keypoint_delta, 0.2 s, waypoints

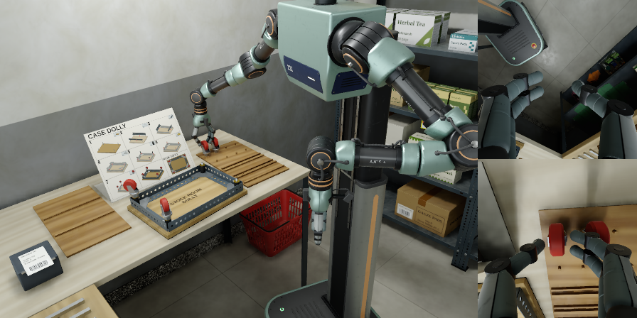R -216 816 1783, 0 100 0, 80 0 60, 34, tips 0 -26 146, 12 25 146, -12 25 146. L 173 678 864, 0 100 0, -20 0 -98, 39, tips 0 29 145, 12 -27 146, -12 -27 146. Base. Camera 895, -3 46 89, 100 6 0

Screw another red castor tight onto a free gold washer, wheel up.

R500500500513499511485500490t500513499i500488500m500488500 L500500499499501497500500505t500500500i500500500m500500500 B500500500
